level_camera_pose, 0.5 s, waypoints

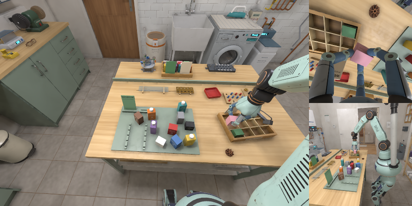R 411 535 319, 0 100 0, -99 0 14, 38, tips 0 -27 145, 24 13 146, -23 13 146. Base. Camera 683, 0 78 62, 100 0 0
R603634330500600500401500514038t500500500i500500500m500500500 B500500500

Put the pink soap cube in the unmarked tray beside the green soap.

R632642325500600500401500488023t500508497i487494495m512495495
